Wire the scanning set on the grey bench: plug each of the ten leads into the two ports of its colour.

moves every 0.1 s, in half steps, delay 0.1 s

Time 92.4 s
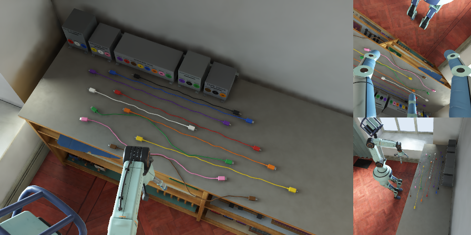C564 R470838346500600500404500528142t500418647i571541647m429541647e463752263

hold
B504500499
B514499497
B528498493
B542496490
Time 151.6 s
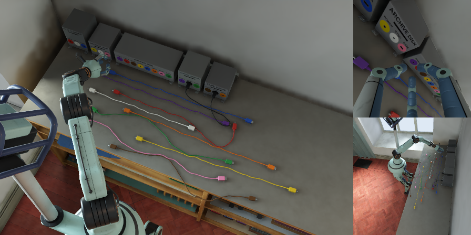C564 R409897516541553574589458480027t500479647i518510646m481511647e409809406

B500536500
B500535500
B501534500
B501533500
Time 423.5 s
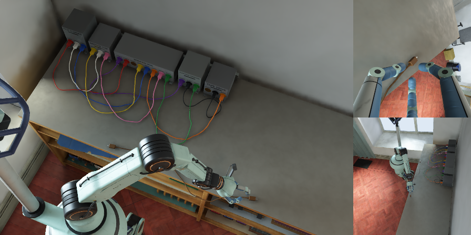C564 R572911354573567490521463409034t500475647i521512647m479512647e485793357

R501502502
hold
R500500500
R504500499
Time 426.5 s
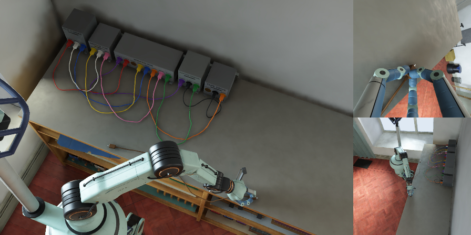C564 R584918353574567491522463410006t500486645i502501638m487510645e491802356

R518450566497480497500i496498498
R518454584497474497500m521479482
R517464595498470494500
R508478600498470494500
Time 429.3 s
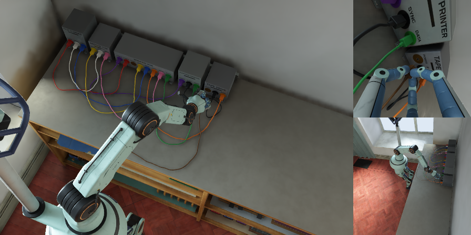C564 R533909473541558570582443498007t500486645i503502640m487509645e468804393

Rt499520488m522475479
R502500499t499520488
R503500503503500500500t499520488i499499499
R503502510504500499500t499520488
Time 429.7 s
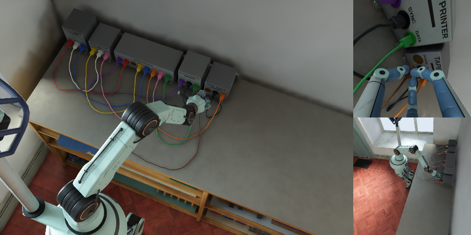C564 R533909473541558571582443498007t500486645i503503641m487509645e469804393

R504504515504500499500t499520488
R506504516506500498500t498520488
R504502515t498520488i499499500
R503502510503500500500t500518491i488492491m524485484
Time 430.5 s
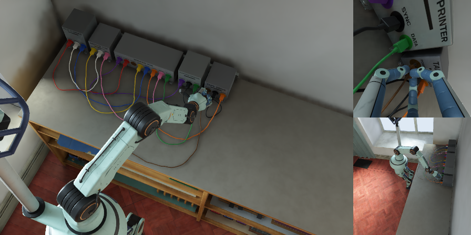C564 R535910478542554573582443495006t500486645i502502640m487510646e470809395

R503500510t500520489i488492491m525483482
R506502513t500522487i485491488m528481478
R506502516t500525485i483490485m531480475
R507504518t500526484i482489484m532479473
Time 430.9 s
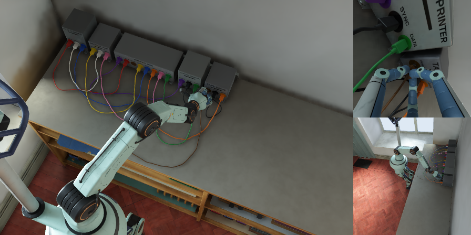C564 R536910479542554573582443495006t500486645i501501639m487510646e470809395

R509504521
R509504524m533479473
R510506528
R508506522
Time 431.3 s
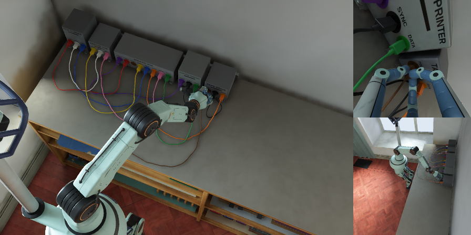C564 R536910480542554573582443496005t500486645i500501638m487509646e470810396

R509504521
hold
hold
R504504507i483490486m533480473
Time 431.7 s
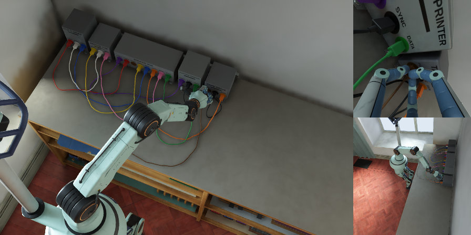C564 R536910481542554573582443495005t500486645i500500637m486509646e470811396

R502500499t500519489i490494494m526484482
R500500497t500505497i505503503m509493494
Rt500495501i516509508m497500500
R499490496t500494501i519511508m495501500
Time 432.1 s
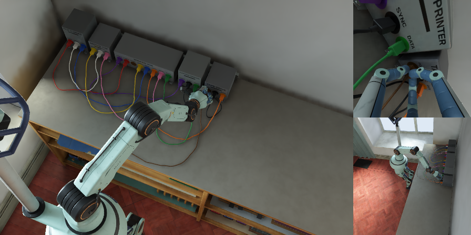C564 R536910480542554573582443495006t500485645i501501639m487509646e470810396

R495476488t500494501i514508506m495501501
R487458472499496498500t500496501i506503502m496501501
R479446455497492500500t500496500i504502500m496502500
R463452440497480503500i503502500m497502500
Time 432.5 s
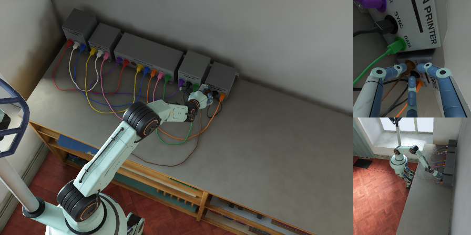C564 R535905478541554574582442496027t500478647i518510647m482510647e469805393

R446468435495470504500
R435484437494464502500
R429496442494462502500
R427502443493460504500
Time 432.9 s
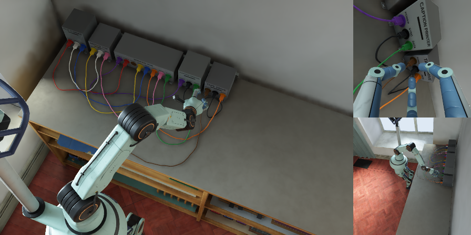C564 R524897465526556578581443513033t500475647i521512647m479512646e467792385

R427504443494460505500
R426504445494460505500
R424504446493460504500
R425504448493460504500
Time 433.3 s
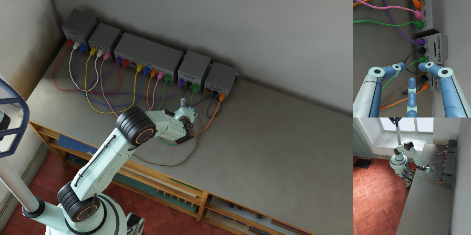C564 R508898453502560580575446538033t500475647i521512647m479512646e467786378

R427504446494460505500
R426504445494460505500
R426504445493460504500
R425504448493462504500
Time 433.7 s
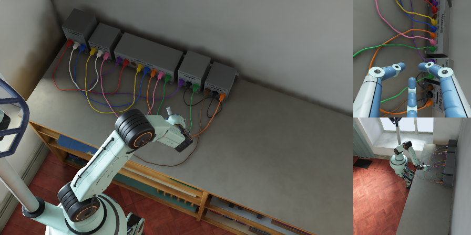C564 R491898441479563575562450560033t500475647i521512647m479512646e466783374

R425504448494462502500
R425504448494460502500
R427504449493460504500
R425504448494460505500
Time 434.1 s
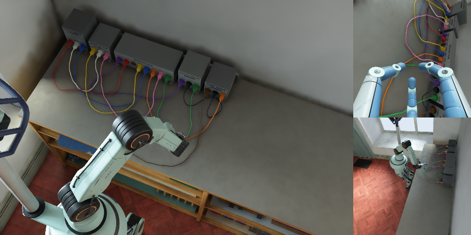C564 R475899429459566563544453577033t500475647i521512647m479512646e465780372

R425504448494460505500
R425504448493460504500
R425506450493462504500
R423514454493460504500
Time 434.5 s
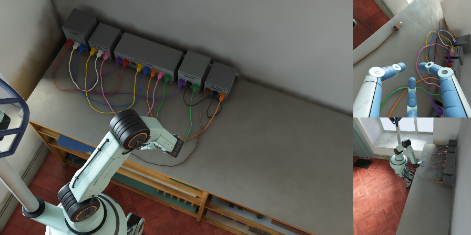C564 R458899417441567546521458588033t500475647i521512647m479512646e463779372

R427526462494462502500
R436540475494468502500
R450550490497478503500
R469544497498486501500
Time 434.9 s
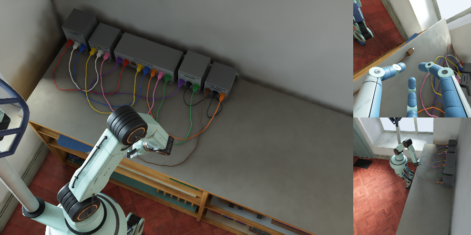C564 R442904409431567526498462592033t500475647i521512647m479512646e461781378

R484526500
R493512501
hold
hold
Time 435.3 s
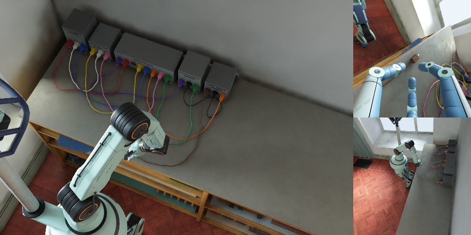C564 R438911408429567521493462592033t500475647i521512647m479512646e462786382

hold
R478500508497502497500
R456504516496504493500
R444508517497504490500
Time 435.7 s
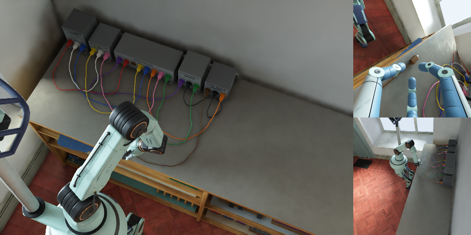C564 R435911409430568521493464593033t500475647i521512647m479512647e461785383

R449514514497504490500
R465522511498504491500
R481528505
R491524502
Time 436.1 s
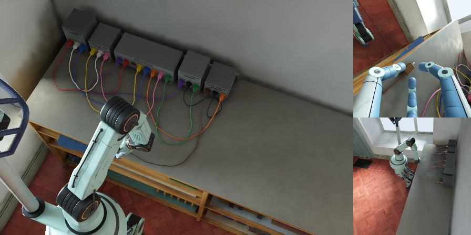C564 R425915412436573522493466594033t500475647i521512647m479512647e454784387

R498516501
R500508500
hold
Rt500504501i495497500m505497500
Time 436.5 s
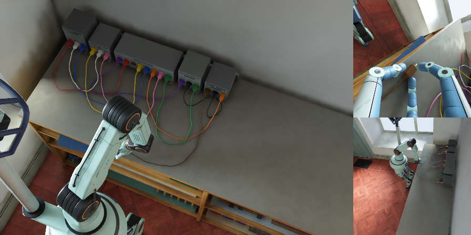C564 R425918412435573522493466594032t500477646i521512647m479512646e455786390

Rt500510501i489494500m510494500
Rt500511501m510494500
Rt500511495i485491492m514492493
Rt500517489i479488484m523486483
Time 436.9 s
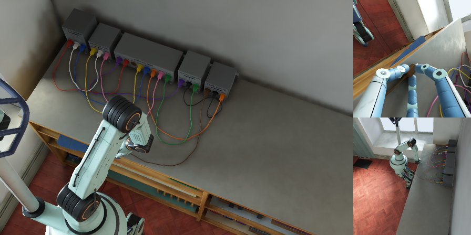C564 R425918412436573522493466594016t500484648i512507647m485510648e455787390

Rt500514491i486492489m519486486
Rt500513493i493496496m516485488
Rt500516491i493496496m520482484
Rt500518489i491495495m522481482
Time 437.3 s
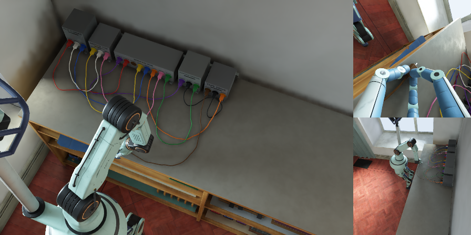C564 R425918412435573522493466594007t500485646i503502639m488510646e455787390

Rm523480481
Rt500519488i491495494m523479480
R501500502t500520487i490494493m524478478
R502494506i489494493
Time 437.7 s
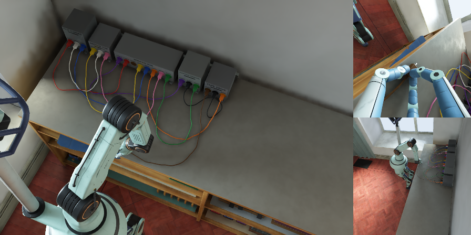C564 R425918412435573522493466594006t500486645i502501639m488510646e455787390

R505488512t500521487m525477477
R508476522500504500500t500522487m525477476
R511464532502512499500t500522486i488494492m526476475
R513458544504522499500t500523486m526476474
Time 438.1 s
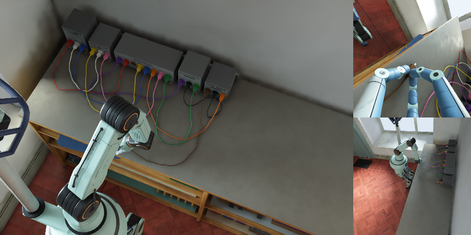C564 R426914416436573523496466594006t500485645i502501639m487509646e453784389

R513458554506532498500t500523485m527475473
R513466562507536496500t500524484m528475472
R511474564509536498500t500525484i487494491m528474471
R509482568507536499500t500526483m529474470
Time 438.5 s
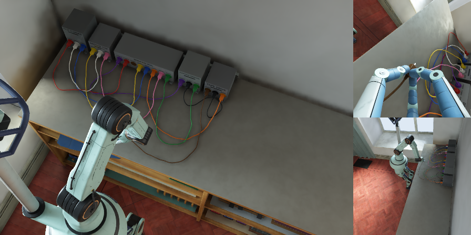C564 R429907428445573540516462591006t500485645i502501639m487509646e448778385

R506488570507536499500m529473470
R505492571507536496500i487495492
R505494569507536496500i488495492m529473469
R503494570509536498500
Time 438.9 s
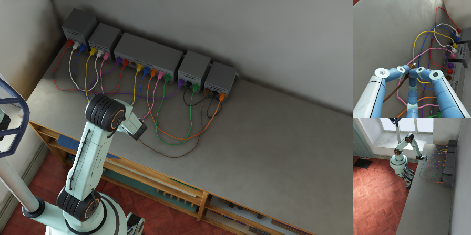C564 R431904444459572557539457582005t500486645i502501639m487509646e443776386

R503496573509538498500
R503498573506538498500t499526482i489496493m529472468
R503498573506536498500
R502498574507536496500
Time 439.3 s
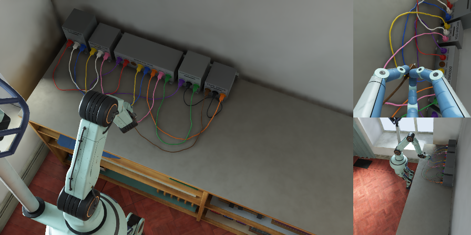C564 R433903460478569569559453566005t500486645i502501639m487509646e437777390

R502496574507536496500i490497494m528472469
R502498574507538496500
R502498574507538496500
R502498574507536496500i491498495m528471468
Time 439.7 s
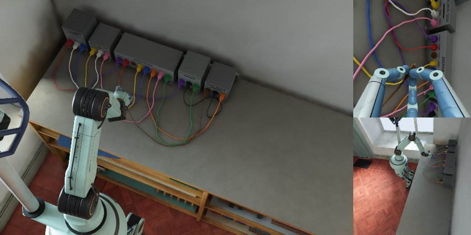C564 R434902476499566575573449545005t500486645i502501639m487509646e429780396

R500500572507536496500
R502500574507538496500
R502502574506536498500t499526482i492499496
R503510576506536498500
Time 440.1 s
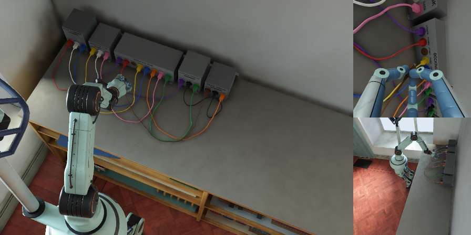C564 R435902492521562576581446522005t500486645i502501639m487509646e422786403

R506518573507534496500
R508526563506528498500t499526482i493500498m528470468
R511532554503518497500
R509528536502508499500
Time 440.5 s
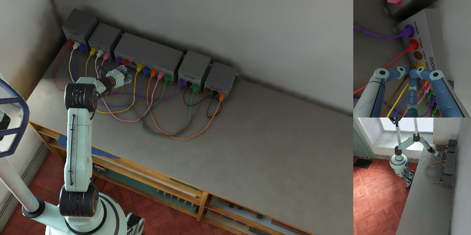C564 R437906507539559571583444501005t500486645i502501640m487509646e416797411

R508518519
R506508508t499526482i494501498m528470467
R501502502502500499500
hold
